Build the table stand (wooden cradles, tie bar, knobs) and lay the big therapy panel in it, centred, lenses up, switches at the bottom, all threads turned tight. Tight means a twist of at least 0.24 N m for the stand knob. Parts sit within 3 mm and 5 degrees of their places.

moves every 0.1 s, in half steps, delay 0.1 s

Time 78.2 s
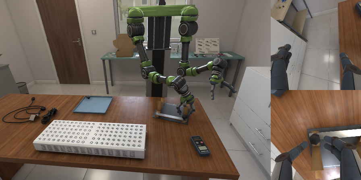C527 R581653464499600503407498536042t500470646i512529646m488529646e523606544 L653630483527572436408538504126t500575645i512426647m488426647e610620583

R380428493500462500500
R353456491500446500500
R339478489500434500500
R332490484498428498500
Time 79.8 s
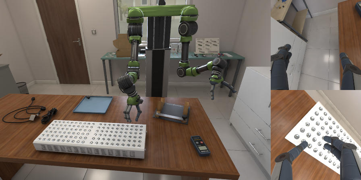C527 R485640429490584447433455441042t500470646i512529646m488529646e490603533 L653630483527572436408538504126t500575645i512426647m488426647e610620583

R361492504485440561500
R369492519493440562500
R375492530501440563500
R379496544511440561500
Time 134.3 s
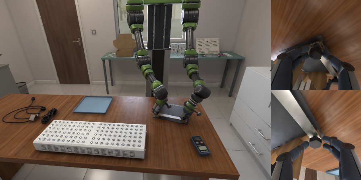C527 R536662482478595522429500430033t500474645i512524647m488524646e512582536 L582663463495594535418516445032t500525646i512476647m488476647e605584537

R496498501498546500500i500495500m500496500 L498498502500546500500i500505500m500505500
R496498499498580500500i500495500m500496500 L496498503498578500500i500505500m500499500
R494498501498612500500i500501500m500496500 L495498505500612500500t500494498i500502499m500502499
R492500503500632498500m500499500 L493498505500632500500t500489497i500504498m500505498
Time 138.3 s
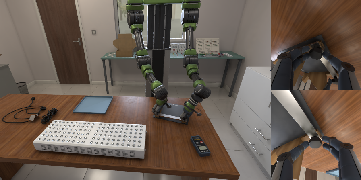C527 R536662482478595522429500430034t500472646i512522647m488524647e512582537 L582663463495594534418515445032t500526646i512476647m488477647e605584537

R496500501500532500500i500494500m500494500 L498500502500530500500i500505500m500506500
R496500501500564500500i500494500m500494500 L496500503500562500500i500505500m500506500
R494498501498598500500i500499500m500494500 L494498503500596500500t500499500i500505500m500500499
R492498501500624500500m500494499 L492498503500622500500t500499500i500505500
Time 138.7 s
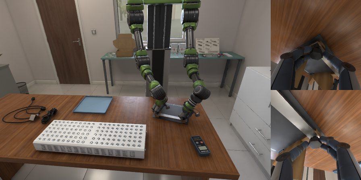C527 R536662482484595527413499452029t500471646i512517647m488518647e509584539 L582663463504594535406516469030t500528646i512481647m488481647e604580532

R492498503500638498500t500504499i500497499m500497499 L493496505500636500500t500497500i500501500m500504499
R495498505500646498500t500509498i500493498m500494498 L493494505500642502500t500493498i500504498m500509498
R495498507500650498500t500513496i500489496m500490496 L493494507500646502500t500488496i500509496m500512497
R497498507500650498500t500513496m500489496 L493494509500648502500t500487496i500511496m500512496
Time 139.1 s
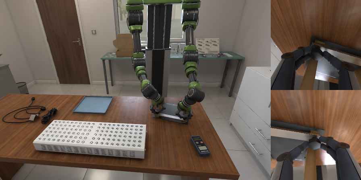C527 R535662482507595530403499526026t500474645i512516647m488517647e502592554 L582663463527594522411516542026t500525645i512482647m488482647e597571521

R497498507498650498500t500513496i500489496m500487495 L495494509500648502500m500512496
R497498507498650498500 L496494511500648500500
R499496506496626499500i500490497 L497492510502622500500
R500496502496582499500 L497492508502580500500
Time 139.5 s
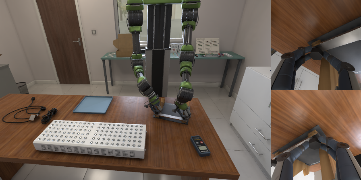C527 R535662483526595516452499587025t500475645i512515646m488517647e500597574 L582663464534594496467516593026t500525645i512482647m488482647e591574527

R502496500496540499500 L499494506
Li500513496m500513496
R502496498
hold
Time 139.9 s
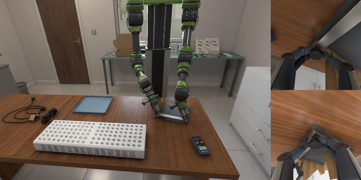C527 R535662483529595510468500595024t500476645i512516647m488518647e499597579 L582663464533594492483514597025t500524645i512481647m488482647e590576528

Rt500508497i500492497m500489496 Lt500492498i500510497m500510497
R502496498498498500500t500503499i500497499m500496499 L499496504498498500500t500497499i500503499m500504499
R502496498500494500500t500499500i500501500m500501500 L499496504498494500500t500501500i500499500m500499500
R502496498500482500500t500498500i500502500m500502500 L498496502498482500500t500502500i500498500m500498500
R502498498500466500500t500496500i500502500m500502500 L498496500500466500500t500503500i500497499m500497499
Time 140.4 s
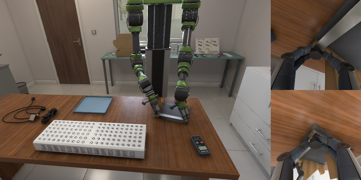C527 R535662482529595510467500594028t500475645i512518647m488520648e499597578 L582663464533594492482515597028t500525645i512479648m488479648e591576529

R502500498500432500500t500495500i500503499m500503499 L500498498500434498500t500505500i500497499m500497499
R504500497500402500500i500510499m500508499 L501498496500402498500i500493499m500492499
R503498495500378500500t500499501i500509500m500507500 L503498495500380498500t500501500m500493499
R505496495500366498500i500506501m500504500 L503498495500368500500i500496500m500496500
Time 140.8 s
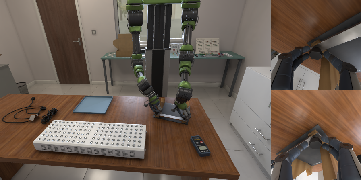C527 R535662482523595520435499576038t500470645i512525646m488526647e500596571 L582663464534594504448516584038t500529645i512474647m488474647e591572524

R506496497500362498500i500502500 L504496497500366500500i500499500
R508496501500362498500t500501500 L506496499500364502500m500501500
R508496501500362498500 L506496501500364500500
R507496503500362498500 L506498501500364500500
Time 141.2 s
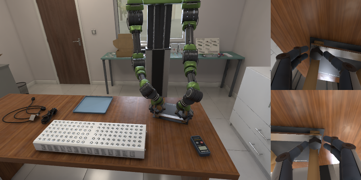C527 R535663482503595530401499511040t500471646i512528647m488528647e503591553 L582663463523594526405516528040t500529645i512472647m488472647e597571521

R507496503500362500500 L507498503500366500500
R507496505502370500500 L505498503498372500500t500501500
R505494503502406500500 L503496504498406502500
R503496504502446500500
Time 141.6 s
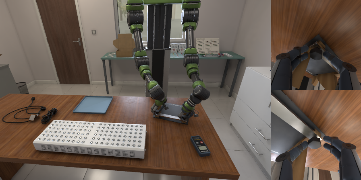C527 R536662482482595524419499441040t500471646i512528646m488528647e510584539 L582663463501594535411516458040t500529645i512472647m488472647e604581532

hold
L498498500500494500500
L498500502
hold
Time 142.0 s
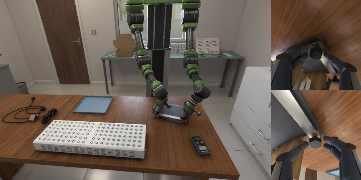C527 R536662482478595522429500429040t500471646i512528646m488528647e512582537 L582663463494594534418515445040t500529645i512472647m488472647e605584537

hold
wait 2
L501500504
hold
hold
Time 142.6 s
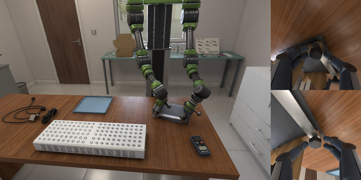C527 R536662482478595522429500429040t500471646i512528646m488528647e512582537 L582663463494594534418516445040t500529645i512472647m488472647e605584537

Rt500505500i500495500m500494500 Lt500496500i500505500m500505500
R500498502500502500500 L500498502500502500500
R500498502500506500500t500505500m500494500 L500498502500506500500t500496500i500505500m500505500
R498498502500518500500t500500499i500495500m500494500 L498498502500516500500t500496500i500505500m500505500
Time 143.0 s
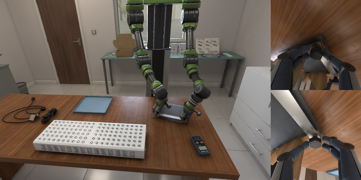C527 R536662482478595522429500430032t500475646i512524646m488522647e512582537 L583663464495594535418516445033t500526645i512476647m488476647e605584537

R496498501500546500500t500499500i500495500m500494500 L496498503500542500500t500501500i500505500m500505500
R494498499498580500500m500497500 L496498501500570500500i500505500m500506500
R494498501500612500500i500495500m500500499 L494498503500598500500t500499500i500501500m500501500
R494498503500632500500i500495500 L494496503498616500500t500493499i500504499m500503499
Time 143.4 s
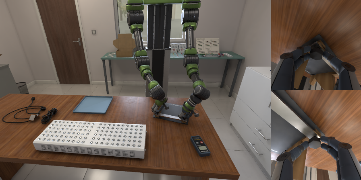C527 R536662482484595527413499451030t500473646i512520646m488520647e510583538 L583663464503594535407516466030t500527645i512479647m488480647e604582534

R494498503500644498500i500495500 L493496505498626500500t500488497i500507498m500505498
R492498503500648498500t500504499i500499500m500498500 L493496507500630500500t500492498i500505498
R495498505498650498500t500509497i500496498m500494498 L495496509500632500500t500492498i500505498m500506498
R495498507500650498500t500515495i500493497m500491497 L497496508502632502500t500492498m500507498
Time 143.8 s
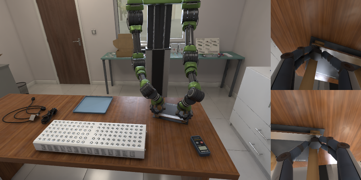C527 R535662482510595529407499536027t500474646i512516646m488519646e502593557 L582663463527594522410516540027t500525645i512481646m488480647e597572522

R497498508500650498500t500514496i500492497m500490497 L497496510502632502500
R497496508498642498500m500490497 L499494510502624502500
R501496506498602498500m500489497 L499494508500590500500
R503496504496558499500t500511497 L501496506500552500500
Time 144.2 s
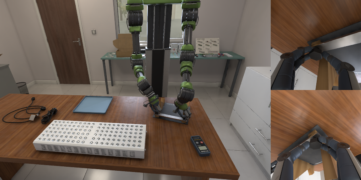C527 R535662482528595514458499591024t500476645i512516646m488519646e499597576 L582663464534594501455515588027t500524645i512481646m488480647e592573524

Lt500491497i500506498m500507497
R502496500 L501496504t500490497i500508497m500509496
Lt500489496i500509497m500510496
Lm500511496
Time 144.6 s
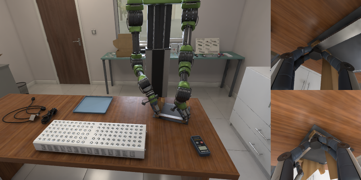C527 R535662482530595510468501595024t500477645i512516646m488519647e499597579 L582663464534594498463515592026t500524645i512481646m488480647e591574526

Li500509497
R502496500500498502500t500505498i500496498m500494498 L501496504500498500500t500495499i500505499m500505499
R502498500500496502500t500499500i500499500m500499500 L500496502500496500500t500501500i500501500m500501500
R502498500500488502500t500498500i500501500m500501500 L502496502500490500500t500502500i500499500m500499500
R502498500500476500500t500497500i500502500m500502500 L502496502500480500500t500503500i500497500m500497500
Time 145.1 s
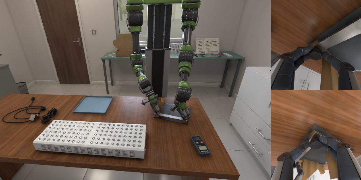C527 R535662482529595510466500594027t500475645i512518647m488521647e499597578 L582663464534594499462515591029t500525645i512480647m488479647e591573525

R504498499500450502500t500496500i500503500m500503500 L502498502500456500500t500503500i500496500m500496500
R504500499500416502500t500495500i500509499m500507499 L502498500500426500500t500504500i500496500
R504500497500388502500t500498501i500509500 L504498497500400500500t500501500
R504498497500370500500m500504500 L503498495500386500500m500499499
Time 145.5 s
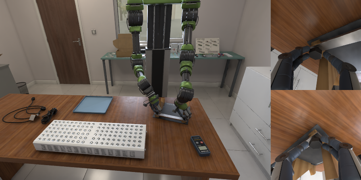C527 R535662482524595518441499581036t500471645i512523646m488525647e500597573 L582663464534594507440515579036t500529645i512475647m488475647e592571523

R506496497500364498500 L503498495500380500500i500497499m500497499
R508496499500362498500 L504498499500380500500t500500501i500497500
R508496499500362498500 L504498501500380500500
R506496501500362498500 L506496501500380500500
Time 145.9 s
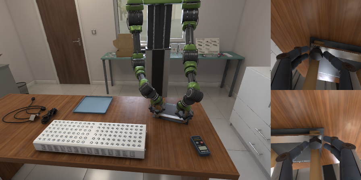C527 R535663482505595530402499520040t500471646i512528646m488528647e502592555 L582663463523594526405516527039t500529645i512473646m488473646e597571521

R507494503502362500500 L506496501500380500500
R507496505502362500500 L507496503500378500500
R507496505502386500500 L505496503498398502500
R505496503502426500500 L501498504498434502500t500501500
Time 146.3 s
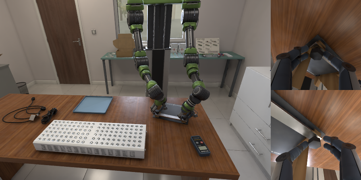C527 R536662482481595524419499441040t500471646i512528646m488528647e511583538 L583663463500594535412516456039t500528646i512472647m488472646e604582534

hold
L498498502500490500500
hold
hold
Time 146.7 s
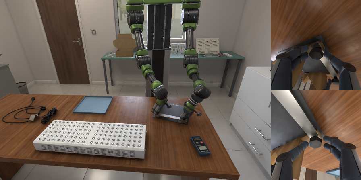C527 R536662482478595522429500429040t500471646i512528646m488528647e512582537 L583663463494594534418515444040t500529646i512472647m488472646e605584537

R498498502t500505500i500496500m500495500 Lt500495500i500504500m500504501
R498498502500502500500t500506500i500495500 L500498502500502500500t500494500i500505500
R499500504500508500500t500506500m500495500 L500498502500506500500t500494500i500505500m500505500
R498500502500518500500t500500499i500495500m500495500 L498498502500516500500t500500499i500505500m500506500
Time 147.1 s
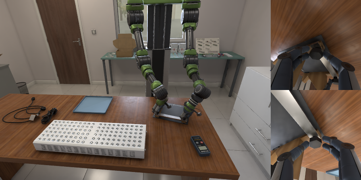C527 R536662482478595522429500430033t500474646i512524646m488524647e512582537 L582663463494594534418515445034t500527646i512476647m488475647e605584537

R496500501500546500500i500495500m500495500 L498498502500542500500t500500499i500505500m500506500
R494498499498580500500m500495500 L496498503500570500500i500505500m500506500
R494498501498612500500i500501500m500495500 L494498503500598500500i500505500m500506500
R492500503500632498500t500502500i500499500m500498500 L494496503500616500500i500505500m500500499
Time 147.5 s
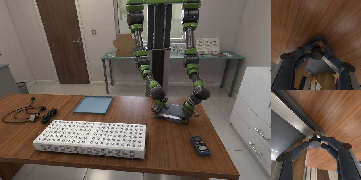C527 R535662482486595528409499459030t500473645i512520647m488520647e508585540 L583663464505594535405516473029t500527646i512481647m488481647e603580531

R494498503500644498500t500508498i500495499m500495498 L492496503498626500500t500496499i500502499m500503498
R492498503500648498500t500513496i500491497m500492496 L493496505500630502500t500491498i500505498m500507498
R494498503500650498500t500514496i500491497m500491497 L493496505500632502500t500486496i500509496m500511497
R494496503498650498500m500491497 L495494507500632502500i500510496
